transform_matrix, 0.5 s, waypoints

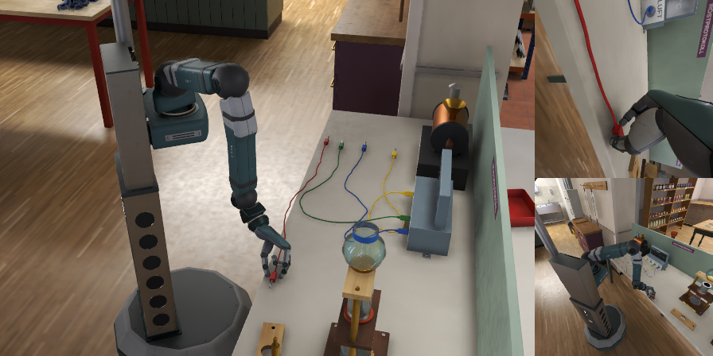R 222 -504 795, -32 -57 -76, 87 -49 0, 11, tips 15 29 124, 15 66 125, 7 43 74. Base. Camera -157 -1756 1970, 24 81 -54, 96 -29 -2
matrix: 0.369 0.873 -0.319 0.222 0.663 -0.488 -0.568 -0.504 -0.652 -0.002 -0.758 0.795; gripper: 0.011; thumb: 0.015 0.029 0.124; index: 0.015 0.066 0.125; middle: 0.007 0.043 0.074
base: 0.000 0.000 0.000

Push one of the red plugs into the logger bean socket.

matrix: 0.370 0.872 -0.320 0.221 0.662 -0.489 -0.568 -0.506 -0.652 -0.002 -0.758 0.793; gripper: 0.000; thumb: 0.015 0.036 0.124; index: 0.015 0.058 0.125; middle: 0.007 0.043 0.073
